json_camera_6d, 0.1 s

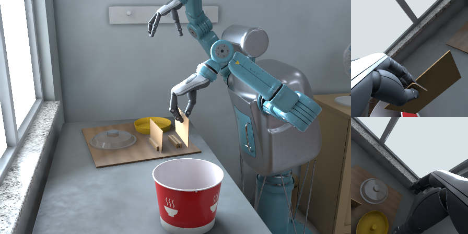R -37 -335 1514, 0 95 31, -98 6 -19, 96, tips 15 -12 123, 21 106 124, 4 106 125. L 23 1 1131, -4 95 30, 97 -4 25, 0, tips 15 -42 124, 24 -53 125, 6 -53 125. Base. Camera 574, 0 -95 -31
{"right": {"position": [-0.037, -0.335, 1.514], "rotation": [0.196, 0.300, -0.934, -0.981, 0.060, -0.186], "gripper": 0.096, "thumb": [0.015, -0.012, 0.123], "index": [0.021, 0.106, 0.124], "middle": [0.004, 0.106, 0.125]}, "left": {"position": [0.023, 0.001, 1.131], "rotation": [-0.250, -0.297, 0.922, 0.968, -0.041, 0.249], "gripper": 0.000, "thumb": [0.015, -0.042, 0.124], "index": [0.024, -0.053, 0.125], "middle": [0.006, -0.053, 0.125]}, "base": [0.000, 0.000, 0.000]}

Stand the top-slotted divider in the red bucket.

{"right": {"position": [-0.037, -0.335, 1.514], "rotation": [0.196, 0.301, -0.933, -0.981, 0.060, -0.186], "gripper": 0.096, "thumb": [0.015, -0.012, 0.123], "index": [0.021, 0.106, 0.124], "middle": [0.004, 0.106, 0.125]}, "left": {"position": [0.027, 0.016, 1.076], "rotation": [-0.234, -0.292, 0.927, 0.971, -0.027, 0.236], "gripper": 0.000, "thumb": [0.018, -0.060, 0.116], "index": [0.021, -0.043, 0.121], "middle": [0.005, -0.045, 0.120]}, "base": [0.000, 0.000, 0.000]}
